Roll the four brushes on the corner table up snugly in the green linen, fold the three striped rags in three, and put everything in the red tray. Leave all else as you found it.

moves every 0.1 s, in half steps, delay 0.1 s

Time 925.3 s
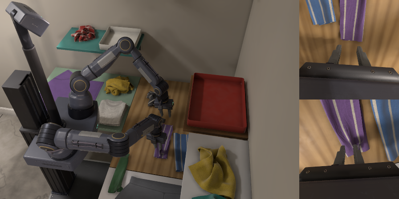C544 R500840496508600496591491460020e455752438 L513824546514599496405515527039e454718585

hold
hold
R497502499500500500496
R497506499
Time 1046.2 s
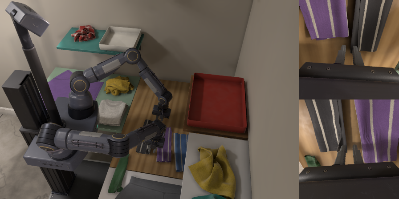C544 R491844493484599503597516481018e454752437 L502844550484599503403484519017e462734582

R505476497498500489509 L507478496498500489509
R503472498499500491500 L503472498499500491500
R500470500499500494504 L499468498498500492504
R499464498499500494500e496480493 L497464499499500494500
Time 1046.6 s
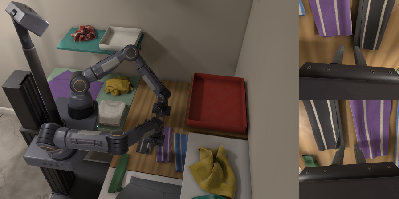C544 R493840493492600502598508481027e454747436 L504839550492600502402492519026e460729583

R497460499499500494505e494478490 L498462501499498494505
R499458498499500494500 L499458498499500494500
R497460499499500494504 L497458499500500496504
R497464499499500494500 L497464499500500496500
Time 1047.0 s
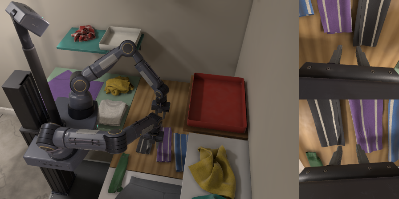C544 R493832493497600501598503481036e452741434 L504832550497600501402497519035e456722585

R499470498500500496500 L496470498499500494500
R497482499501500497500 L497482499
L499492498
L499498498
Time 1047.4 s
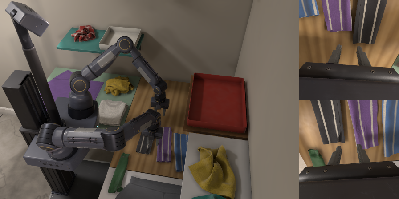C544 R493826493500600500598500481040e451736434 L504825550501600500402501519039e453718586

hold
R496502500 L496502500
R487520501 L487518501501500502500
R476538503499500503500 L476538503
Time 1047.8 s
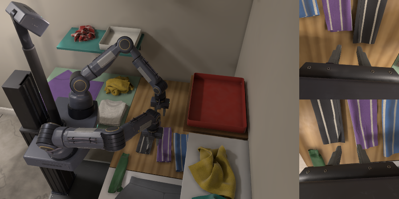C544 R493826493500600500598500481040e451736434 L504826550500600500402500519039e453718586

R471546502500502504500 L472546500499500503500
R470548504e506530499 L471548502499500503500
R470548504501502502500 L472548503502500503500
R470546504502502503500 L473546502502500503500
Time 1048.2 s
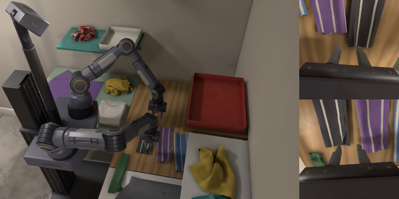C544 R488835494498600500598502480040e452741434 L499835551498600500402498519039e455721586

R482534501 L482534501
R493522500 L493522500
R497516499 L497516499e508520505
R499516498 L497516499e506518506
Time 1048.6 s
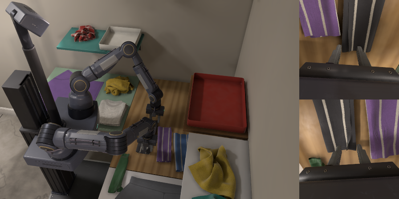C544 R484843495497600501598503479040e453745434 L495843551497600501402496519039e458725585

R499516498 L498514501e505514501
R499516498 L499516498
R499516498 L499514498
R497514499 L499514498
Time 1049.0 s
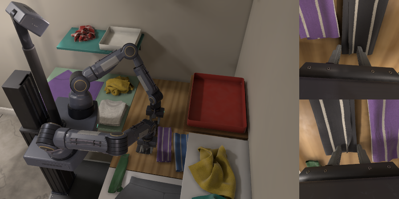C544 R484847495497600501598503479040e454747435 L495847551496600501402496519039e459729586

R497508499
L497502499
hold
hold
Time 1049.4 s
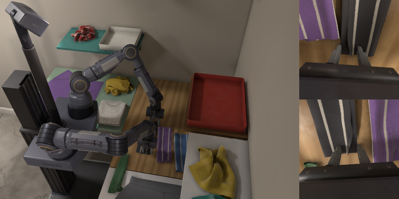C544 R484848495497600501598503479040e454748435 L495848551497600501402496519039e460730585

hold
R497502499500500500497 L497502499500500500497
R496502500 L496502500500500500506
R494502501499500498496
L496502500499500498506
R493502500 L494502501
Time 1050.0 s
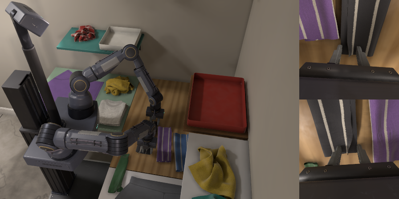C544 R483848495497600501598503479036e454748436 L495848551496600501402496519033e460730585

R495502499500500500496 L494502501500500500506
L493502500
R496504500500500500496 L496502500500500500497
L494502501
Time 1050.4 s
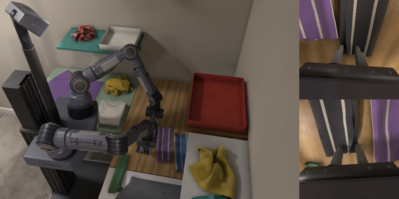C544 R483848495497600501598503479028e454748436 L494848551497600501402497519026e459730585

R493502500500500500496 L494502501500500500497
L493502500
R495504499500500500496 L493502500500500500497
R493504500
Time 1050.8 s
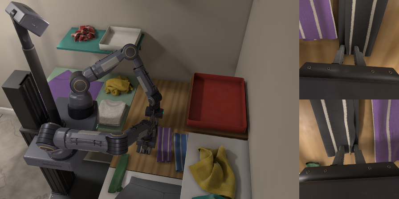C544 R482848495497600501598503479021e454748436 L494848551497600501402497519021e459729585

R493504500500500500497 L494502501500500500497
L494502501
R493504500500498500496 L494502501500500500496
L493502500
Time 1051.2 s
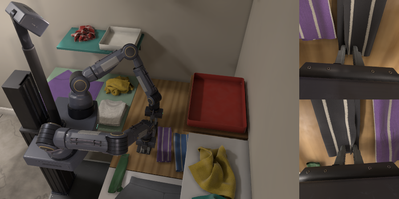C544 R482848495497600501598503479015e454748436 L493848552497600501402497519014e459729586

R493504500500500500500 L493502500
hold
L496502500
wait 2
R496498500 L496496500
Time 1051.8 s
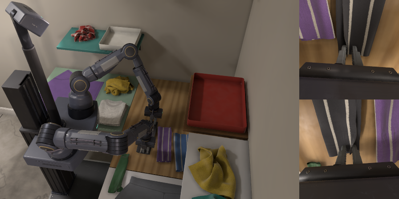C544 R481848495497600501598503479014e454747436 L493848552497600501402497519014e459728586

R496490500 L496490500500500500503
R497486499 L497484499
R497484499500500500509 L499484498500500500509
R499490498 L502488499
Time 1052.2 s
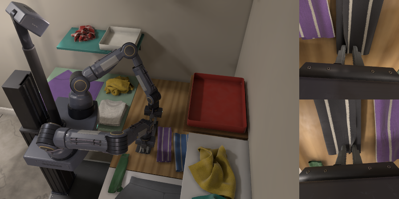C544 R481847495497600501598503479014e453746436 L492846552497600501402497519022e458727586

R503496498501500502516 L503494498501498502507
R505498497 L506498499
R505498497501500502507 L505500497501498502507
R505498497 L506500499
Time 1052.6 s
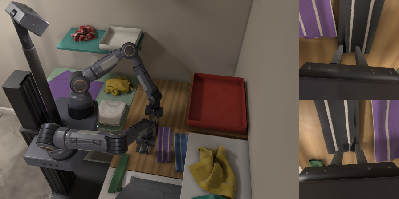C544 R482846495496600501598504479036e453746435 L494845552496600501402496518036e458727586

R505500497501500502507 L505498497499500503507
R506500499 L505498497
R506500499 L506500499501498502500
R502502499e502514499 L502504499
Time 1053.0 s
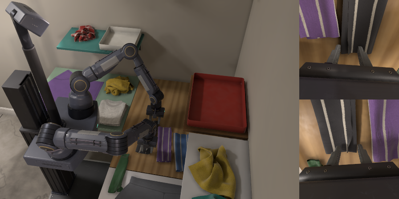C544 R484846495495600501598506479043e454747435 L495846551494600501402494518044e459728586

R499508498 L499506498
R497510499 L499508498
R499510498 L500510500
R499510498500500500500 L498510501
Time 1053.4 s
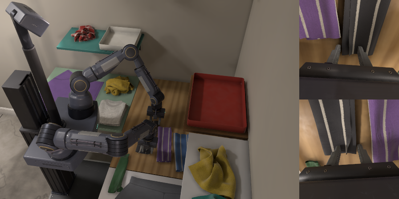C544 R484848495495600502598506479043e454749435 L496847551494600501402494517044e459730585

R499508498 L497508499
R497504499 L497504499
R497504499
hold
L497502499
R497504499500500500500
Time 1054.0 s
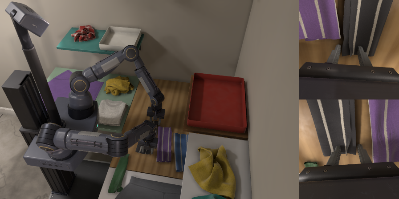C544 R484849495494600502598506479044e454750435 L496849551494600501402494517044e460731585

hold
R497504499500500500497 L497502499500500500497
hold
R495504499500500500496 L496502500500500500496
L495502499500500500497
R493504500 L493502500500500500496
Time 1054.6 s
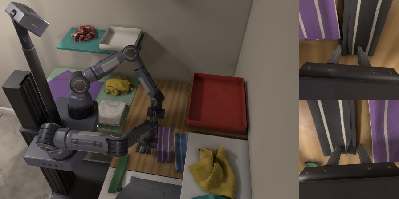C544 R484849495494600502598506479043e454750435 L495849551493600501402493517040e460731585

R495504499500500500496 L494502501500500500496
R493504500 L496502500500500500496
R496504500501500502496 L496502500
R493504500 L496502500500500500496
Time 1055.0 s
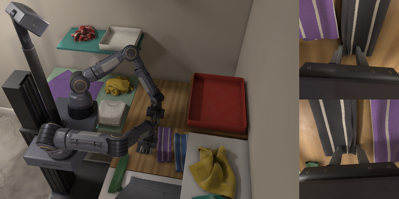C544 R483849495493600502598507479036e454750435 L495849551493600501402493517032e460731585

R495504499500500500497 L493502500499500503500
hold
R496504500
R496504500500500500500 L496502500
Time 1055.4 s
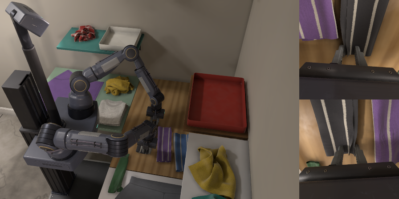C544 R483849495492600502597508479029e454750435 L494849551492600501402492517028e460731585

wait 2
R495504499500500500497 L496502500500500500497
L493502500
R493504500501500502496 L493502500501500502496
R493504500501500502496 L494502501
L496502500
